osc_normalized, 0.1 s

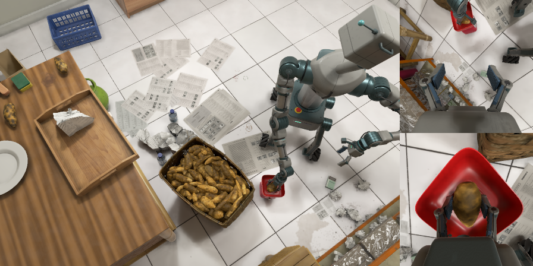R 599 -78 154, 29 -15 -95, -47 -88 -1, 56. L 433 195 526, 30 -38 -88, -95 -1 -32, 88. Base. Camera 1186 -396 2075, -39 -13 -91, -30 96 -1

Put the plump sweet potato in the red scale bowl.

[0.005, -0.004, -0.004, 0.000, 0.000, 0.000, -0.42, 0.000, 0.000, 0.000, 0.000, 0.000, 0.000, -0.82, 0.000, 0.000, 0.000]
